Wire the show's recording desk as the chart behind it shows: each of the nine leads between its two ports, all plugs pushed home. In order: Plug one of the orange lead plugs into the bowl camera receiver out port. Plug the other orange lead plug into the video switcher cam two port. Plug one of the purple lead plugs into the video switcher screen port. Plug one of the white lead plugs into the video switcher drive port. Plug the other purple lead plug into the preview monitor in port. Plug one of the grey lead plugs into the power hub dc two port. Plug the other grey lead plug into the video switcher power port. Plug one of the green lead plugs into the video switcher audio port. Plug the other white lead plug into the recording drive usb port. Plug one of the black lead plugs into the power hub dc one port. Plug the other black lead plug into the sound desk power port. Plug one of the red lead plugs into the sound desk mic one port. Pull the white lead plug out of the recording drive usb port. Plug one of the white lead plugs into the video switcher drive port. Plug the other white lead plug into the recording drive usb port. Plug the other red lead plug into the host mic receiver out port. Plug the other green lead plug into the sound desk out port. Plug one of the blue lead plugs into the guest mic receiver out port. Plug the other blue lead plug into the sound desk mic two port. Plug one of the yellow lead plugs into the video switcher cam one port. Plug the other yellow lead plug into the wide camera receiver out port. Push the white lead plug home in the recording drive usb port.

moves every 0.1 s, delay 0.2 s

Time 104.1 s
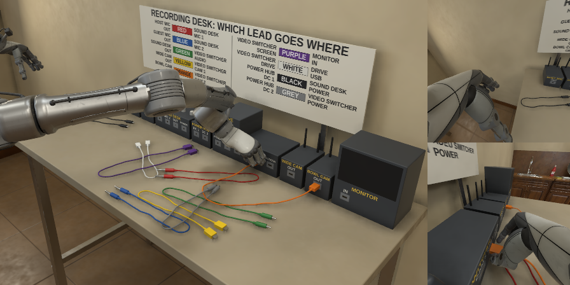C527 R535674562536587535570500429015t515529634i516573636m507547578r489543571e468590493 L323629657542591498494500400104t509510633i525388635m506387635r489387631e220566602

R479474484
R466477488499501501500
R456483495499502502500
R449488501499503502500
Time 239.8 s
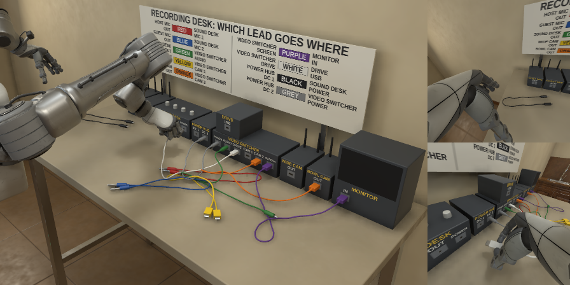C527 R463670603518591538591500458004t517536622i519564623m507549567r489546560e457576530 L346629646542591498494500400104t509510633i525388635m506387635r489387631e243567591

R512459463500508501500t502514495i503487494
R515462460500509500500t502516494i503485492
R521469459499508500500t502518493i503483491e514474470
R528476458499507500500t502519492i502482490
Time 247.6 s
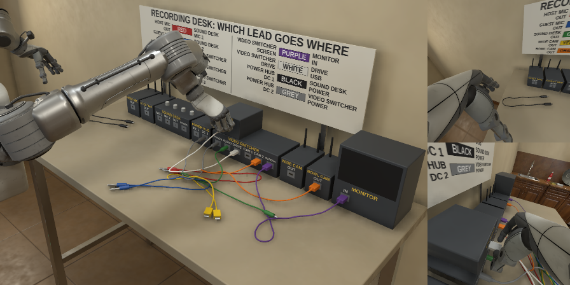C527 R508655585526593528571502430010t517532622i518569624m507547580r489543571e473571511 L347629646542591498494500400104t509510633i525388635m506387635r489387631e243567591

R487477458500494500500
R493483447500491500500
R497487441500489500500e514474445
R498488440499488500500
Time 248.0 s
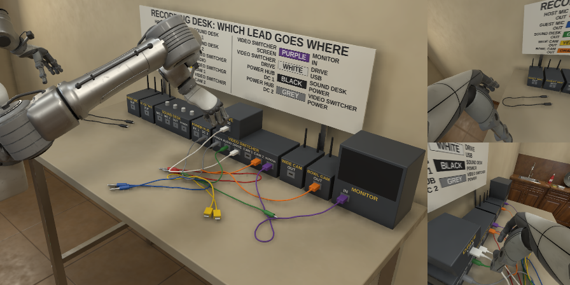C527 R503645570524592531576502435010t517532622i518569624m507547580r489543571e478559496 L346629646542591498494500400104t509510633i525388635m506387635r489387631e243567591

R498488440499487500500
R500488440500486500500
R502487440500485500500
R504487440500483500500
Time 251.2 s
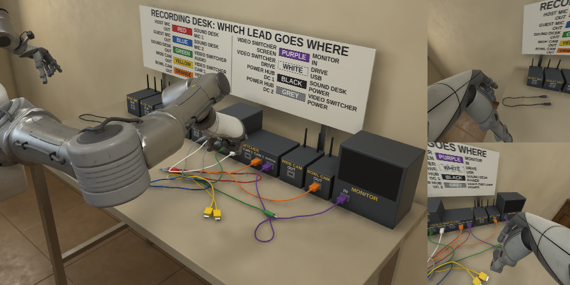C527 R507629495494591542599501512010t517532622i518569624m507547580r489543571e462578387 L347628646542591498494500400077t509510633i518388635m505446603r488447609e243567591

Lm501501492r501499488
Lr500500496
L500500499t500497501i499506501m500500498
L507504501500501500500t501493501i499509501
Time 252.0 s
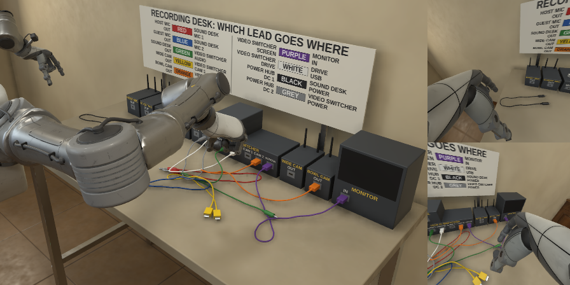C527 R507629495494591542599501512010t517532622i518569624m507547580r489543571e462578387 L353633647542591496490500400057t510500634i516401635m507453581r489457571e248570598

L545531508501508500500t502490494i500510491
L545531507501508499500t502490491i500510490
L545531507501509499500t503491490i501509494
L545531507501509500500t502491493i501510497
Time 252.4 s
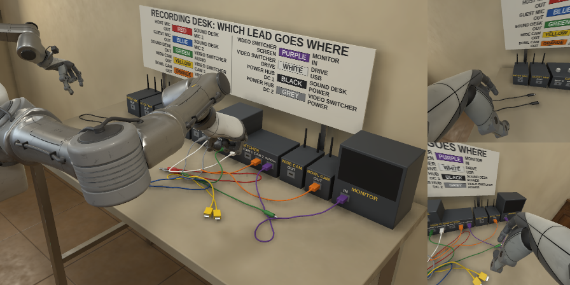C527 R508629495494591542599501512010t517532622i518569624m507547580r489543571e462578387 L372646650541591491478500402036t513487629i516415626m507453581r489457571e261581614

L545532508501508500500t502491497i501510500
L544533508500508499500t501492499i500505500e542529522
L542533507501508499500i501505500e540527518
L534532505501506499500t501496500
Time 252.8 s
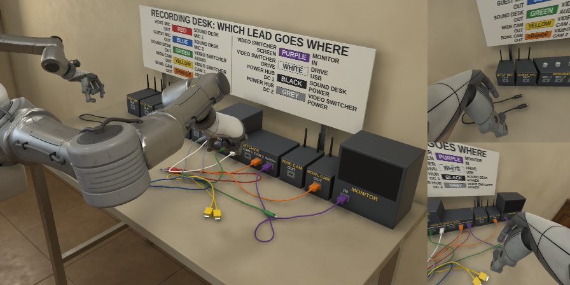C527 R508629495494591542599501512010t517532622i518569624m507547580r489543571e462578387 L391660653539591485466499406020t515476622i517427624m507453581r489457571e278594625

L525532502501504500500
L515528500t501496500
L509521499t500499500i500501500
L504515499t501493499i501507498m500500498r500500498
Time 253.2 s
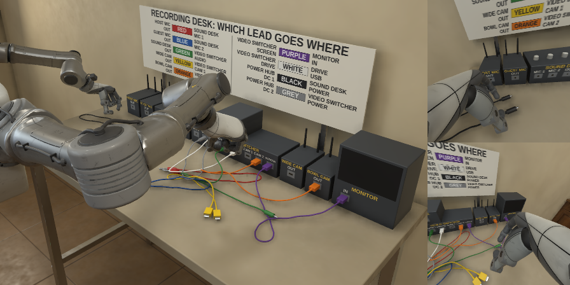C527 R508629495494591542599501512010t517532622i518569624m507547580r489543571e461578386 L402673654538591482460499409014t516472622i518429623m507453581r489457571e289603629

L501511499t500498500i499501500m500500499r501500500
L500506499t500496499i500503499r500500499
L500503499t500501500i499497501m500500501r500500501
L500501499
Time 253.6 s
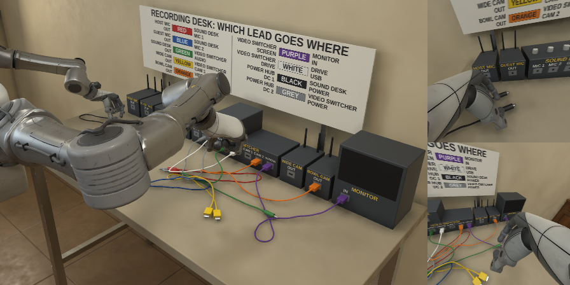C527 R508629495494591542599501512010t517532622i518569624m507547580r489543571e461578386 L404678654538591483460500408009t517468622i518432623m507453579r490457571e291606629

Lt500501501
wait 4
L498499501
hold
hold
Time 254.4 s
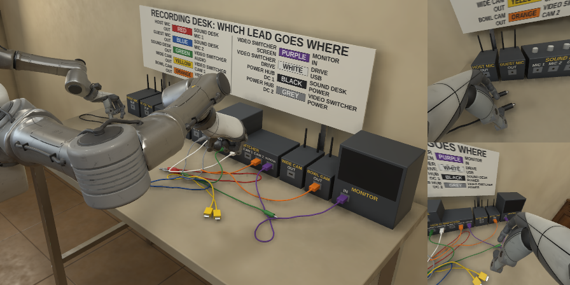C527 R508629495494591542599501512010t517532622i518569624m507547580r489543571e461578387 L404679654538591483460500408010t517468622i518430623m507453580r489457571e291607629

hold
L497506499500500499500
L495513498
L496517498
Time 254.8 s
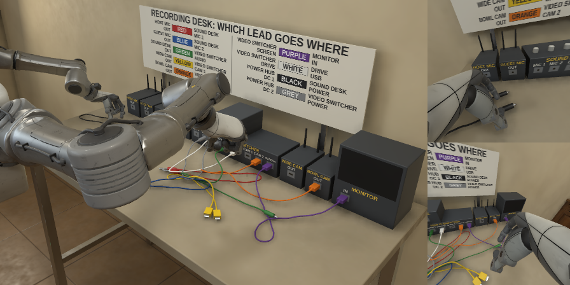C527 R508629495494591542599501512010t517532622i518569624m507547580r489543571e461578387 L404679654538591483460500408010t517468622i518430623m507453580r489457571e291607629

L501514498
L506509497
L510503495
L510500495
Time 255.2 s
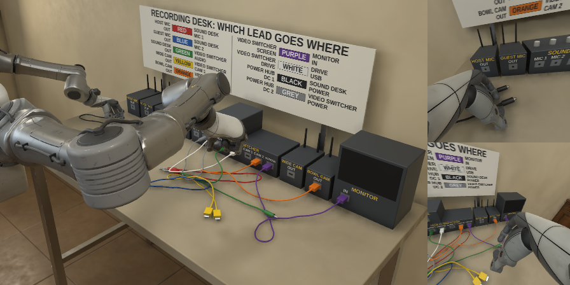C527 R507629495494591542599501512010t517532622i518569624m507547580r489543571e461578387 L403685654539591483460500408010t517468622i518430623m507453580r489457571e292611629

L507501495
L503502497
L500503499t500501500
hold
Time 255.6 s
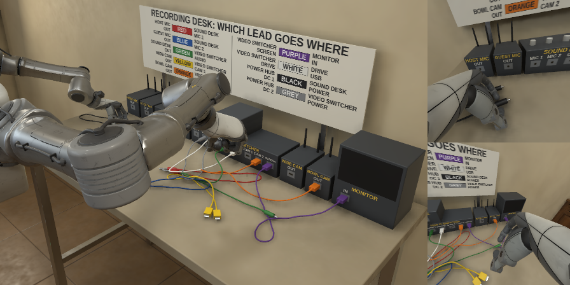C527 R508629495494591542599501512010t517532622i518569624m507547580r489543571e461578387 L407686652539591483460500408010t517468622i518431623m507453580r489457571e295612630

hold
Li500499501
Lt500501501
Lt500500501i500500501
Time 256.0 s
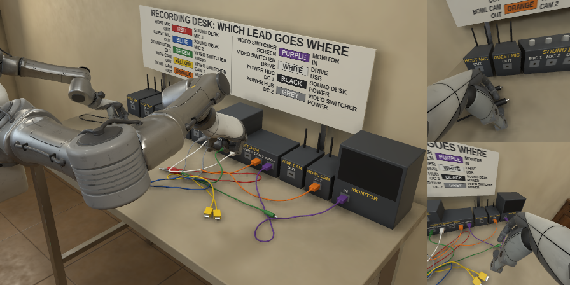C527 R508629495494591542599501512010t517532622i518569624m507547580r489543571e462578387 L407686652539591483460500408010t517468622i518431623m507453580r489457571e295612630

Lt500496501i500504501
L499503499
Lt500496500i500505500
Lt501496500i501505500
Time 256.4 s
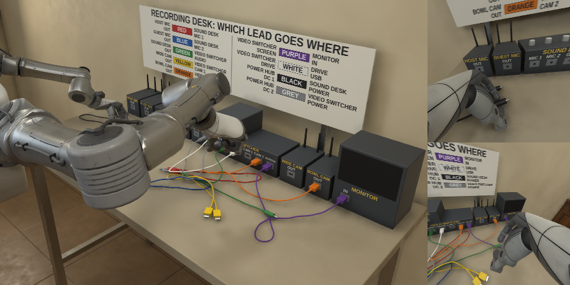C527 R508629495494591542599501512010t517532622i518569624m507547580r489543571e462578387 L407686652539591483460500408007t517466622i518433624m507453580r489457571e295612630

Lt501496500
Li500501501
Lt500494498i500506497m500500499r500500499
Lt501487495i502513493m500500497r500500497
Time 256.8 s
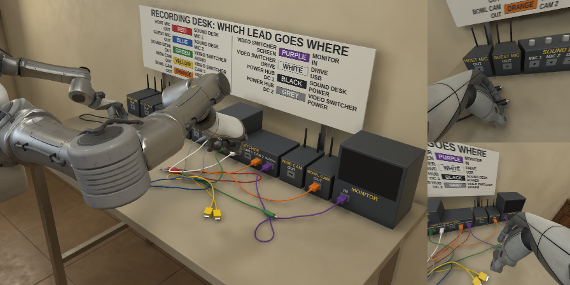C527 R508629495494591542599501512010t517532622i518569624m507547580r489543571e462578387 L407686652539591483460500408001t518463622i519437624m507453580r489457571e295612630

Lt502481492i504519489m500500496
Lt502482493r500500497
Lt502481493m500500497r500500497
Lt502481493m500500497r500500497
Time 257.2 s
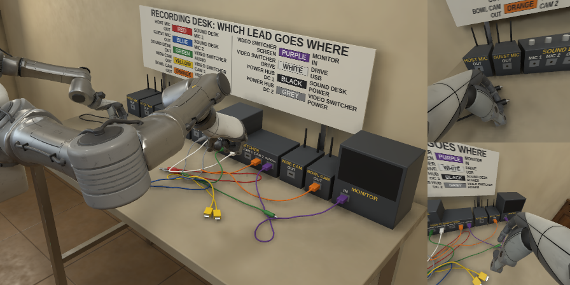C527 R508629495494591542599501512010t517532622i518569624m507547580r489543571e461578387 L407686652539591483460500408000t518461621i519439622m507453577r489457568e295612630

Lt502482493m500500497r500500497
Lt502482493m500500497r500499497
L499500500t502482493m500500497r500499497
L498494500t501482493m500500497r500499497
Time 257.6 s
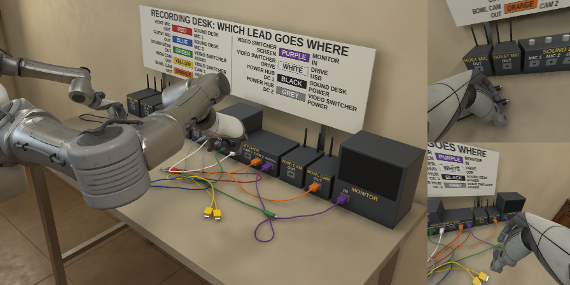C527 R508629495494591542599501512010t517532622i518569624m507547580r489543571e461578387 L407686652539591483460500408000t518461621i519439622m507453573r489456565e295612630

L498485499t501482493m500500497r500499498
L499472499t501487495i503513494m500499497r500499498
L500464498500499500500t500492497i501508497
L502462491499494500500t500492497m500499499r500498499
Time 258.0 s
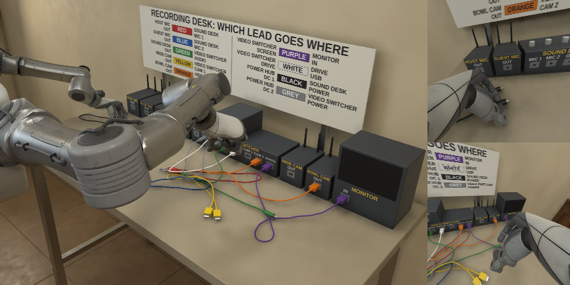C527 R508629495494591542599501512010t517532622i518569624m507547580r489543571e461578387 L407683652539591483460500408000t518461621i519439622m507453569r489455561e294609630

L504466485497489500500t500493498
L508473479496485500500t500491497i502510495
L510479475496483501500t501488496i503512494e523493504
L510482474496481501500t501486494i503514492
